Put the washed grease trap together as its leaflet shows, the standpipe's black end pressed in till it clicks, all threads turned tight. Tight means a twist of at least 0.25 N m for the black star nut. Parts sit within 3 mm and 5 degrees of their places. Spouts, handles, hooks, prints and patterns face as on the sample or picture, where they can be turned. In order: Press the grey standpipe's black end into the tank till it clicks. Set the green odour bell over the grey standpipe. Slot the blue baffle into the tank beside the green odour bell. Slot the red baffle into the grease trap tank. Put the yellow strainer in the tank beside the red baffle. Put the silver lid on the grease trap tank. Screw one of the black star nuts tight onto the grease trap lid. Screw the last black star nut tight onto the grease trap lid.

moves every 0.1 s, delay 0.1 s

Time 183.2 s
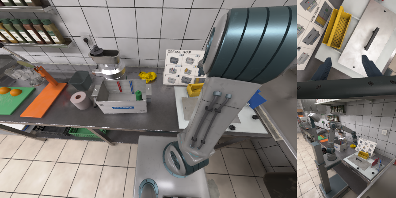C555 R592611369526595514550499413070e538520289 E503554

R555504502501503497503
R555504501501503498500
R555505501501503498500
R555506501501503497500
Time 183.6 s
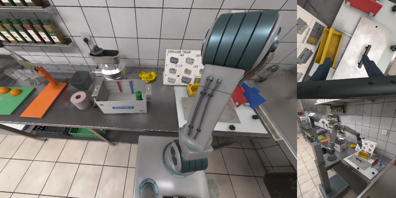C555 R616613369530594514546499411073e543524301 E503554

R555506501501504497500
R555507501501503498500
R555507500501503498500
R555507501502503497500
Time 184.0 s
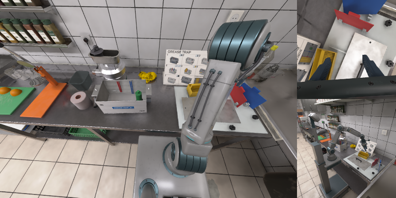C555 R640616370533593514541499409073e554531312 E503554

R554508501502503497500
R554509501501503498500
R555510501501503498500
R554511501501503497500
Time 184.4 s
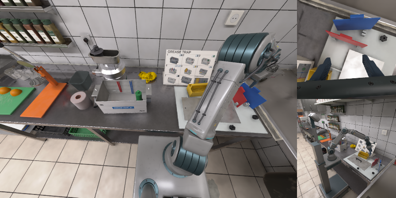C555 R664620370537592514537499407073e569540319 E503554

R552512500501502497500
R547512501501502498500
R540513501
R527511501
